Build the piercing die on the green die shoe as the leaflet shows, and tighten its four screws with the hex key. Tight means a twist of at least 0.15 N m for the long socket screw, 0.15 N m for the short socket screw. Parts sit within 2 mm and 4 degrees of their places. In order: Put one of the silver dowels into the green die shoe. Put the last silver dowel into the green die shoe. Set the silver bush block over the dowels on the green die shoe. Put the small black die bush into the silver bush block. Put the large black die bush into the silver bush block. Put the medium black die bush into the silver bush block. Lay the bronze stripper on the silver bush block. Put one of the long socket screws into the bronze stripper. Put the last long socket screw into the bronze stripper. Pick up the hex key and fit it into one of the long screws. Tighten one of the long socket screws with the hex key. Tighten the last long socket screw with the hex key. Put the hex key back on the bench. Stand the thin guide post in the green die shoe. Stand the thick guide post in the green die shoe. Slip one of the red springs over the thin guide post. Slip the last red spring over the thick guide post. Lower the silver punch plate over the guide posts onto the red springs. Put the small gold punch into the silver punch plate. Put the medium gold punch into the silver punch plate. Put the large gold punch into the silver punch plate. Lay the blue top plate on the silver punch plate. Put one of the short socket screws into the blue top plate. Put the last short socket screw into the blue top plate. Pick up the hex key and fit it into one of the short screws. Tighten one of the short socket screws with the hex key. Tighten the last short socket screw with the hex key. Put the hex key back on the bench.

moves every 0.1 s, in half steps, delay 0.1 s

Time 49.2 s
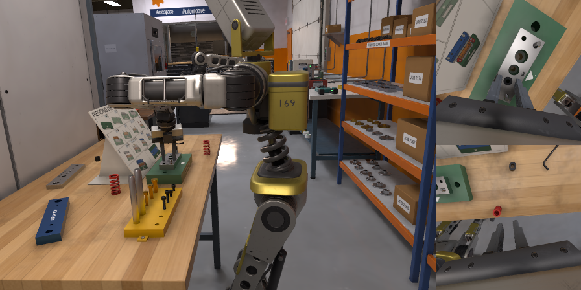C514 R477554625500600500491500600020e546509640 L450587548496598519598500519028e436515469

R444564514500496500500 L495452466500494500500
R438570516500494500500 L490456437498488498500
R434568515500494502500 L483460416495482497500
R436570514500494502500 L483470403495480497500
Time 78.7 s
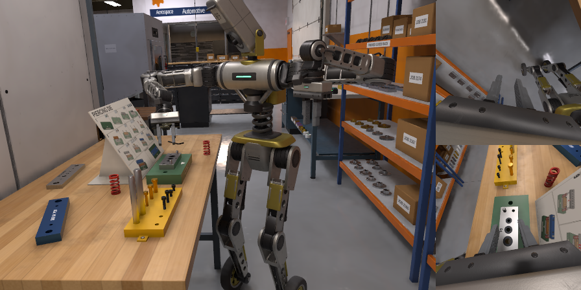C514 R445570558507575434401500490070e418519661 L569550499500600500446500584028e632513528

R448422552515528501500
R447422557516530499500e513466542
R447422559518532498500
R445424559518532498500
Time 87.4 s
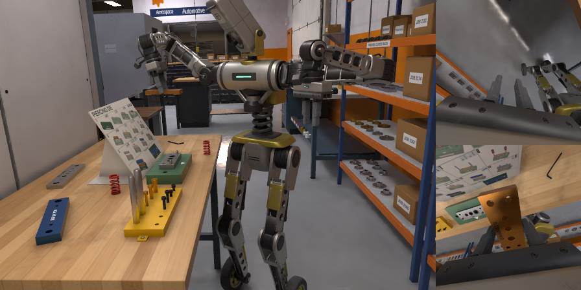C514 R443535606524597497515499599056e439474679 L569550499500600500446500584028e632514528

R520588459
R507594466
R498594472
R491588477
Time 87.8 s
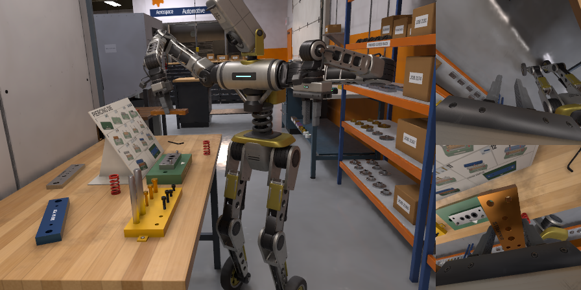C514 R446557599525597497515499599056e433474667 L569550499500600500446500584028e632514528

R487580480
R488560484
R491540488
R492516493
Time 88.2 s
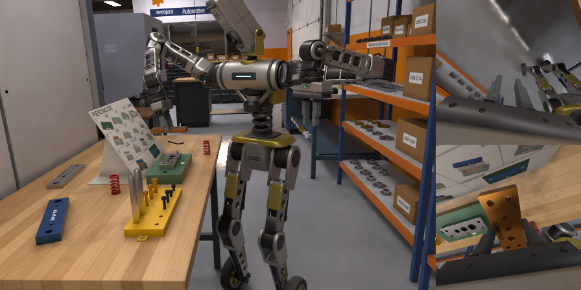C514 R445572596525597497515500599056e428478657 L569550499500600500446500584028e632514528

hold
hold
hold
B500500501
B500500506
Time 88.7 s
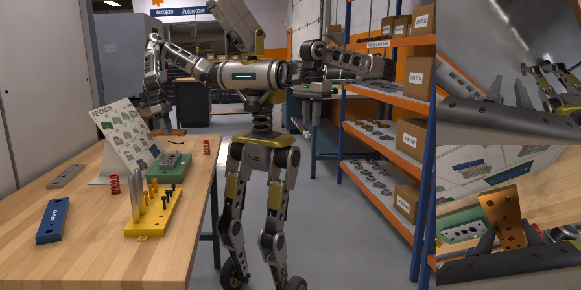C514 R444573595524597496515500599056e428478657 L569550499500600500446500584028e632514528

B500500516
B500500528
R502494498 B500500539
L504500501 B500500549
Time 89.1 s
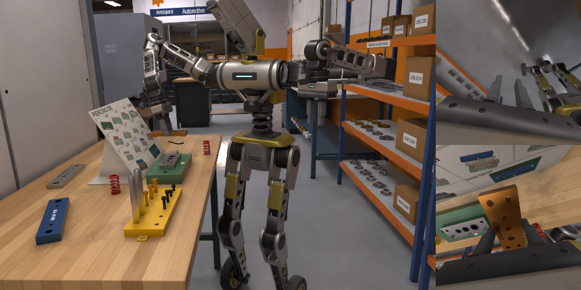C514 R446573590525597498509500600056e426478648 L576550501500600500441500581028e639514535

B500500558
B500500565
B500500571
R502494498 B500500575
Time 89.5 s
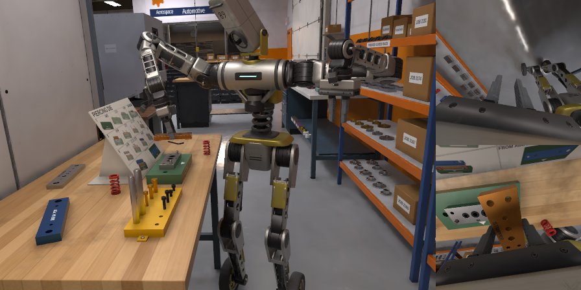C514 R454573572525597502491500600056e423478625 L598550509500600500428500569028e655514556

L502500502 B500500577
B500500578
R500492502 B500500577
B500500575
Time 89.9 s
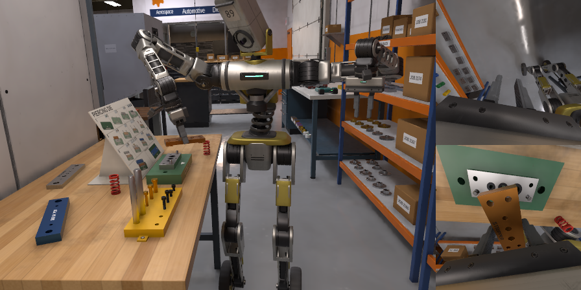C514 R469573553523597508468500595056e427478596 L624550526500600500414500550028e668514584

B500500570
L500500500 B500500564
B500500556
R498494500 L500500500 B500500547
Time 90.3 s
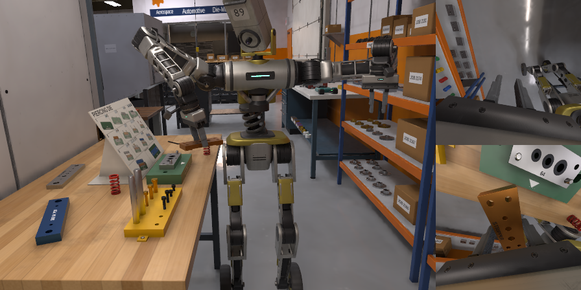C514 R485573539521597512449500586056e434478574 L642550544500600500405500532028e673514609

B500500537
L500500500 B500500526
B500500514
R498494502 L498500498 B502500504
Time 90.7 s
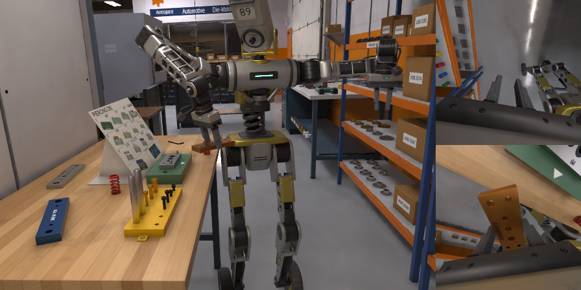C514 R494573534520597515441500581056e439478566 L650550554500600500402500522028e674514620

B509500500
B520500499
R501494496 B532500500
B542500500
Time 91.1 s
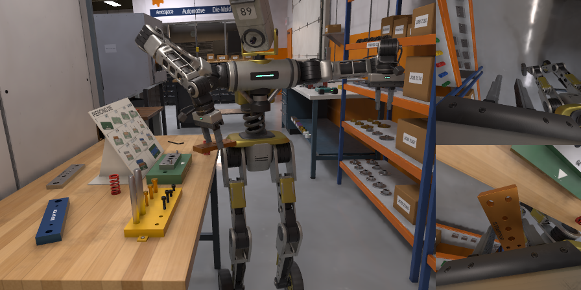C514 R494573529520597514441500581056e440478558 L650550549500600500402500522028e675514612

B551500500
B557500500
B562500500
B565500500
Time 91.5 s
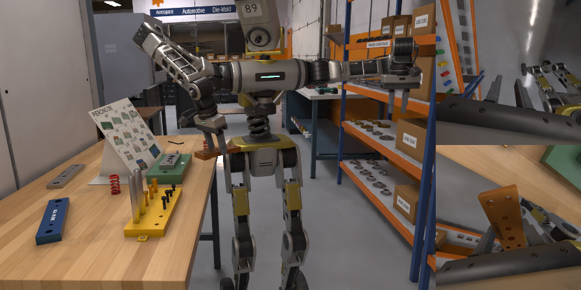C514 R498573506520597514441500581056e443478535 L653550526500600500402500522028e679514588

B566500500
B565500500
B563500500
B558500500
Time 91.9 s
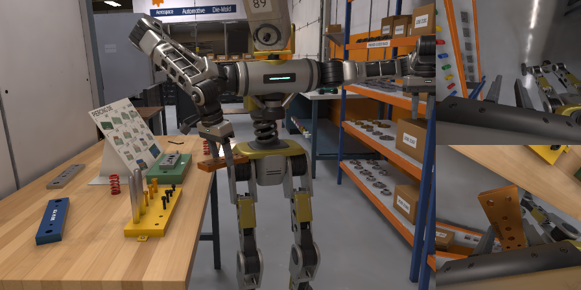C514 R501573478520597515441500581056e447478506 L657550498500600500402500522028e682514560

B551500500
B543500500
B533500500
B523500500
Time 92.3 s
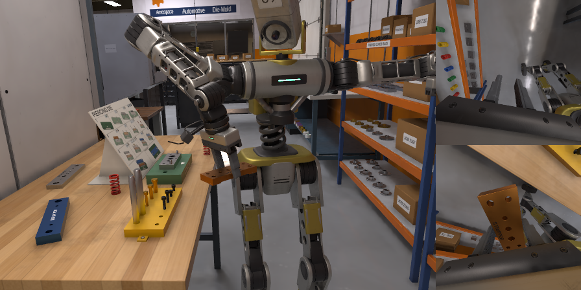C514 R504573457520597515441500581056e449478487 L660550477500600500402500522028e685514540

B511500500
B503500498
B499500494
B499500488
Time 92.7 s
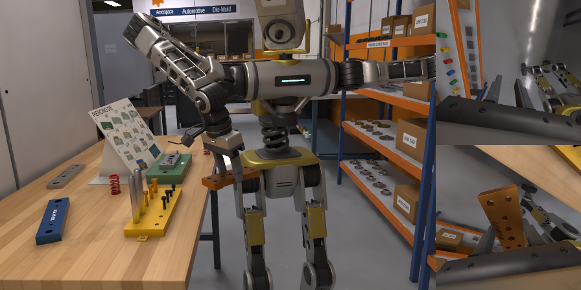C514 R504573453520597514441500581056e449478485 L660550472500600500402500522028e685514537

B500500482
B501500475
L500500500 B501500469
R498494500 B501500464
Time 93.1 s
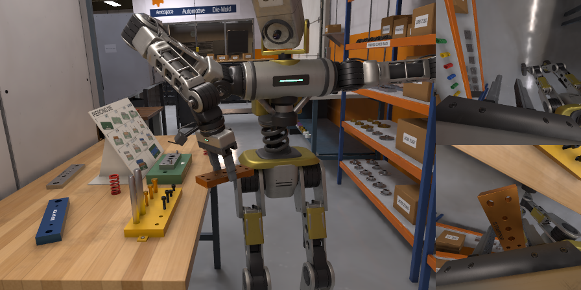C514 R499573456521597513446500584056e445478493 L656550466500600500404500528028e684514527

B500500459
L500500500 B500500453
B500500447
B500500443
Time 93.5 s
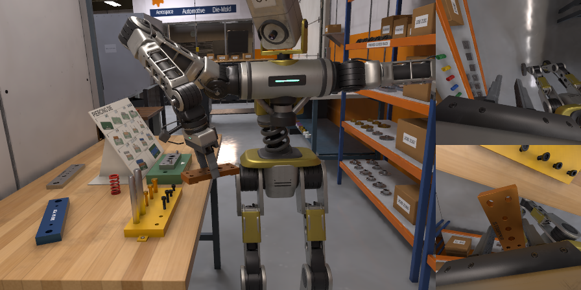C514 R488573464523597510458500591056e439478509 L645550453500600500409500540028e681514509

B500500439
R500492502 B500500434
B500500430
B500500427
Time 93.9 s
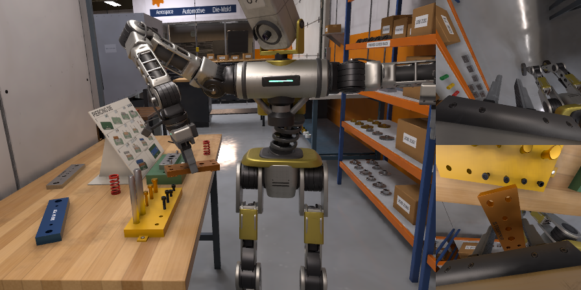C514 R474573478524597506476500597056e435478532 L626550437500600500418500557028e672514485

L500500500 B500500424
R500494500 B500500421
B500500419
B500500417
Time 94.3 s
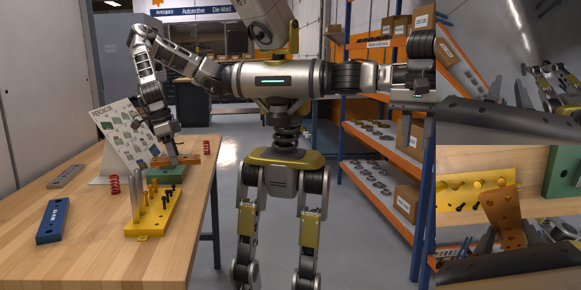C514 R461573498525597500499500600056e436478560 L599550423500600500433500575028e655514459

B500500416
B500500415
B500500415
B500500414
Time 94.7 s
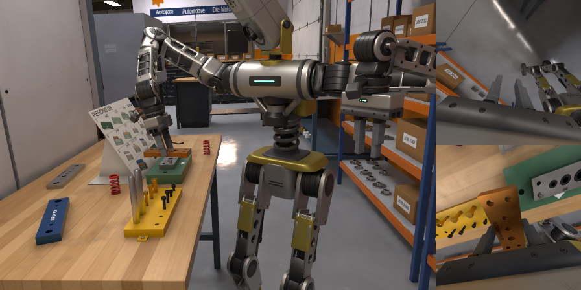C514 R453573523524597494524500597056e444479590 L568550416500600500454500589028e630514436

B500500415
B500500416
B500500417
B500500418
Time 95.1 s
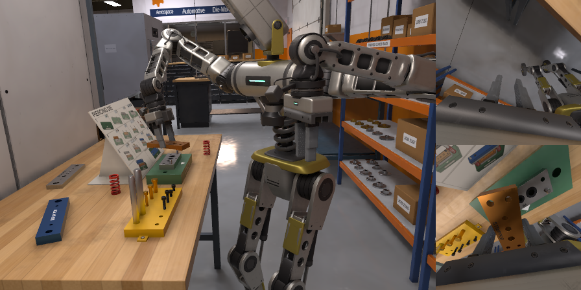C514 R451573550522597488548500588056e459479616 L535550417500600500478500598028e601514420

B500500421
B500500424
B500500427
B500500430
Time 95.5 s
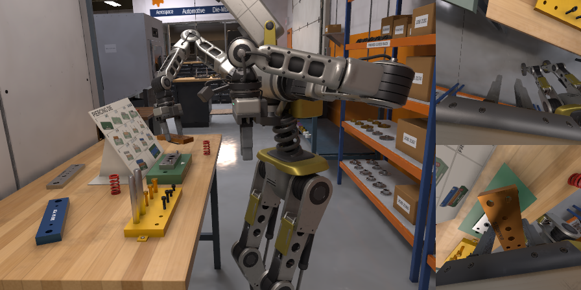C514 R456573574518597483567500574056e479479636 L506550425500600500502500600028e571514413

B500500434
B500500438
B500500442
B500500447
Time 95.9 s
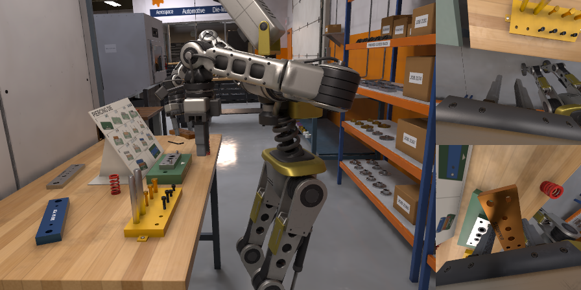C514 R464573592514597480580500559056e498478649 L484550436500600500522500598028e546514412

B500500452
B500500458
B500500463
B500500469
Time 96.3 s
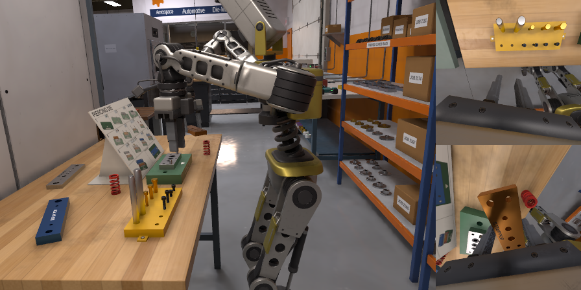C514 R471573604512597478588500548056e512478655 L469550447500600500535500594028e529514414

R500494498 L502500498 B500500475
B500500481
L503500497 B500500486
B500500493
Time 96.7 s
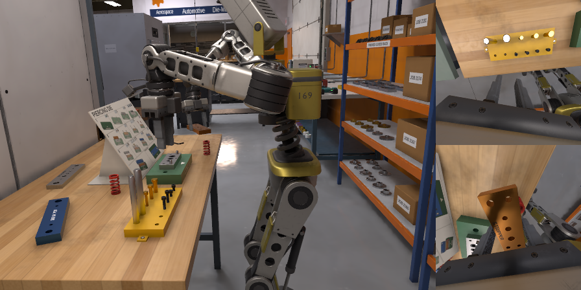C514 R476573610510597477591500541056e519478657 L463550453500600500542500591028e521514416

hold
hold
hold
hold
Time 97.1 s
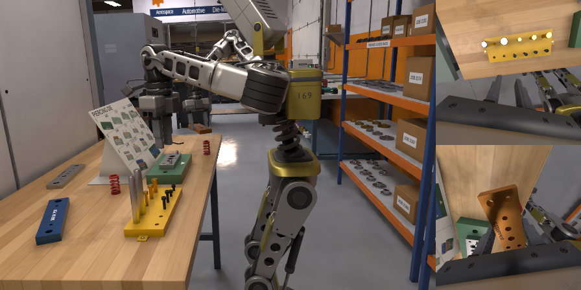C514 R476573610510597477591500541056e519478657 L463550454500600500542500591028e521514416

hold
Re506524517
Re514550534
Re517574548
Re517570539
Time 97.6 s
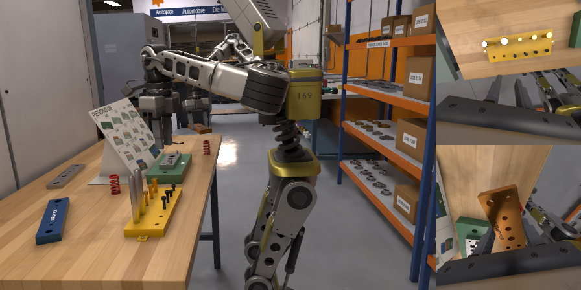C514 R476573611510597478591500541056e521485662 L463550454500600500542500591028e521514416

Re516570535
Re514562528
Re508554519
Re507548515
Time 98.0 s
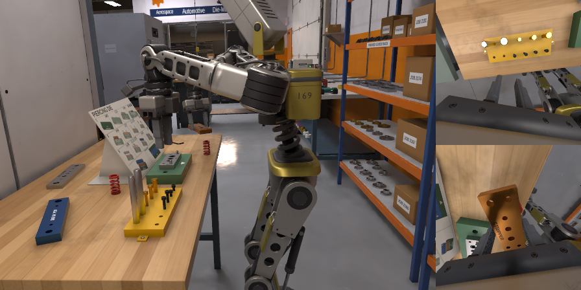C514 R476573611510597478591500541056e523498668 L463550454500600500542500591028e521514416

Re506542511
Re504538507
Re503530505
hold
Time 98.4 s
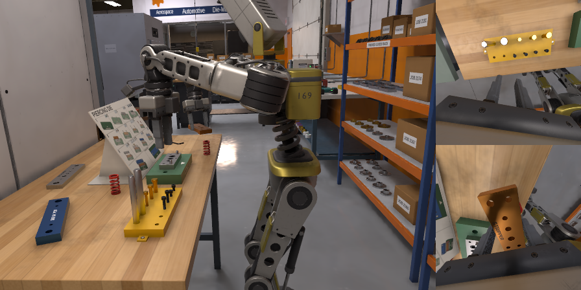C514 R477573611510597478591500541056e524507670 L463550454500600500542500591028e521514416

hold
hold
R498492492500492500500
R495494487500482500500e480484492
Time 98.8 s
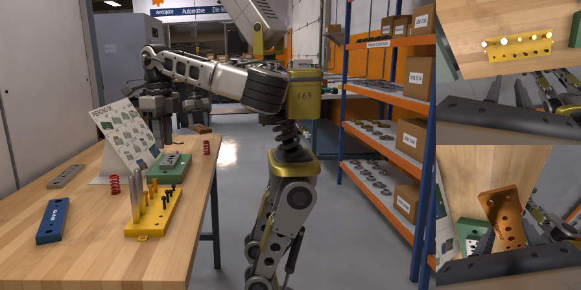C514 R476573610510597478590500543056e523507670 L463550454500600500542500591028e521514416

R492494481500474500500e470474486
R491494477498470500500e462468478
R490494474498468500500e459466474
R490494474500466500500e457464471
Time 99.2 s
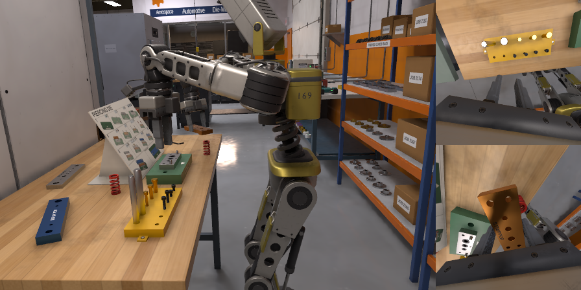C514 R474573605515597480579500561056e515501665 L463550454500600500542500591028e521514416

R490494474500464500500e455462465
R490496472500462502500e456458459
R490494472500462502500e458462458
R488494474500462500500e459480462
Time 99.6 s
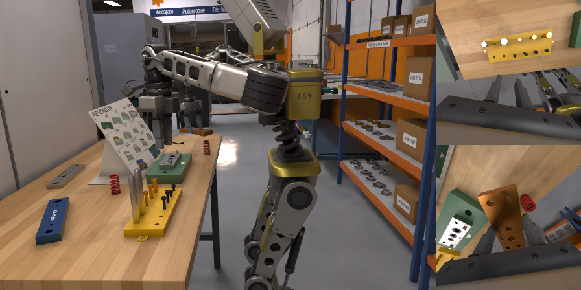C514 R472573599520597485559500581056e506492657 L463550454500600500542500591028e521514416

R488494474500464500500e462492465
R488496474500464500500e467496470
R488494472500462500500e466498469
R488494472500462500500e466498467
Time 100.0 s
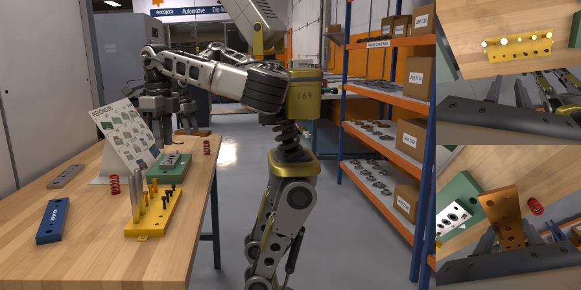C514 R469574594523597492533500594056e498492650 L463550454500600500542500591028e521514416

R490496472500464500500e468500466
R488496474498464500500e472500467
R488496474498462500500
R489494476500464500500e474512473
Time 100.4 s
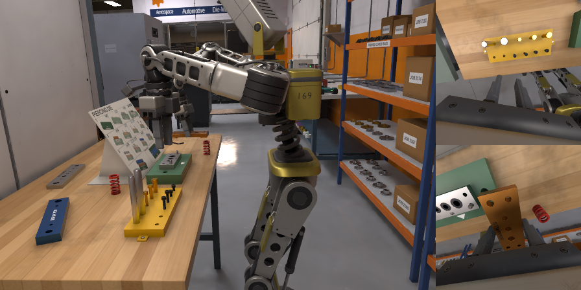C514 R467574588524597498506501600056e491492643 L463550454500600500542500591028e521514416

R492492483500476500500
hold
hold
hold
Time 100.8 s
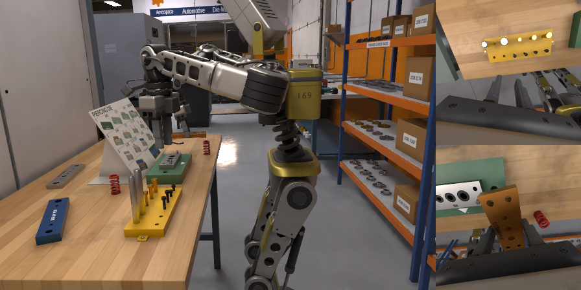C514 R466574586524597500495501600056e489493641 L463550454500600500542500591028e521514416

R500494500500500500500
hold
R503492503
R512484518500494500500
R522474536500488500500
R536462560500484500500
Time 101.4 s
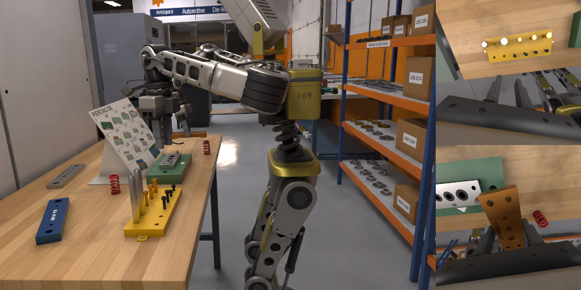C514 R467573588524597501492501600056e492492645 L462550454500600500542500591028e521514416

R545456574502480500500e565474551
R549450583502476500500e578476557
R552448585500476498500e588480556
R549452583500476498500e591488552
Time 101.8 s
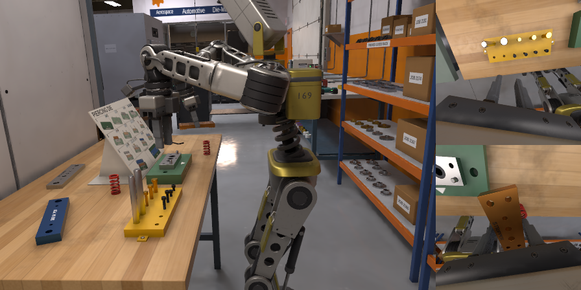C514 R477564605523597505476500597056e509488657 L463550454500600500542500591028e521514416

R545456574502478500500e584504545
R535464558502484500500e567514536
R523472540502488498500e546514525
R511484522e523508511
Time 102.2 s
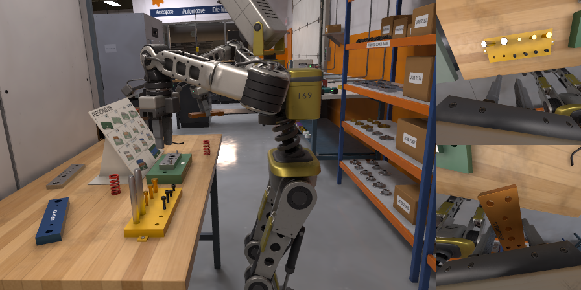C514 R486557619522597508462501593056e524491665 L463550454500600500542500591028e521514416

Re507500503
R500492500500500500500
R500492498
hold
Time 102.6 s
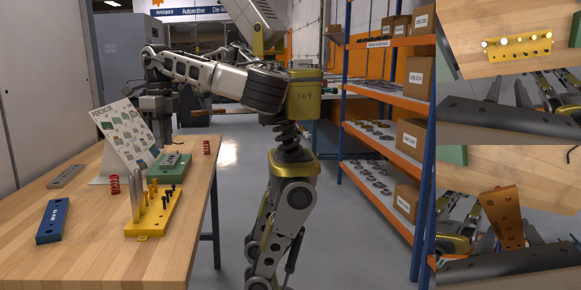C514 R487556621523597509461501592056e525491666 L463550454500600500542500591028e521514416

hold
R500494502
R501492506
R502490510500502500500e508496500
R501490512e513492501
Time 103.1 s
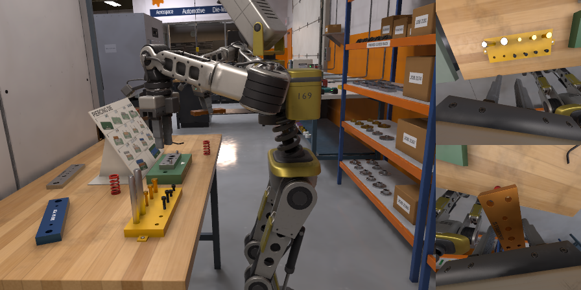C514 R487556622523597509461501592056e526491666 L463550454500600500542500591028e521514416

R501490514502504500500e513492501
R504488518e517494502
R504486520500504500500e521494503
R505486523500504500500e524496505
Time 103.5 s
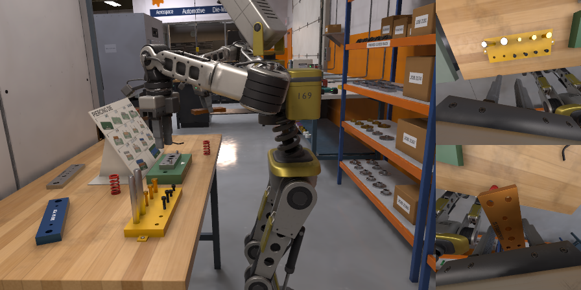C514 R487555625523597509463500593056e530490667 L463550454500600500542500591028e521514416

R506486525500504500500e523496503
R506488527500506500500e525496503
R508488527500506500500e527496502
R510486528502506500500e527496502
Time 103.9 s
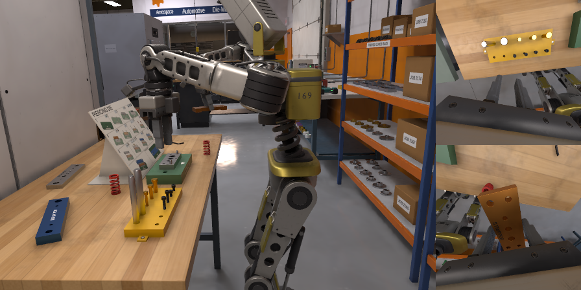C514 R489553631523597507467501594056e536490668 L463550454500600500542500591028e521514416

R511486530502506500500e527498502
R513488530e529498504
R515490530500506498500e529500504
R517492529500506500500e531500501
